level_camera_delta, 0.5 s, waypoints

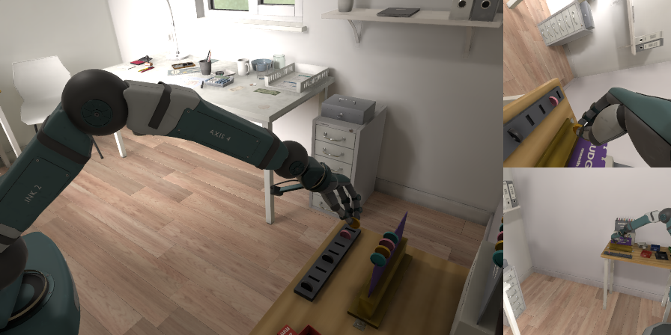R 202 531 625, 43 85 -31, 60 -1 80, 1, tips 15 38 124, 20 53 126, 4 54 125. Base. Camera 659, -3 52 85, 100 5 0

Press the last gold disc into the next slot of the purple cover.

R545440440490499484499t502512496i500491497m500496498 B500500500
